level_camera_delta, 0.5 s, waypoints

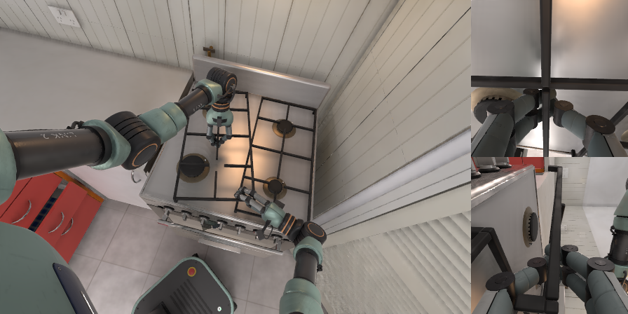R 63 638 224, -82 10 57, -12 -99 1, 0, tips 0 1 143, 12 3 145, -12 2 144. L -13 666 429, -2 95 -31, 100 1 -4, 0, tips 0 1 143, 12 -1 145, -12 -2 146. Camera 725, 7 87 49, 100 -7 0

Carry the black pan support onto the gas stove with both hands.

R503500495498500499500t500521486i500484491m500485492 L504498496499500501500t500478486i500516491m500518490
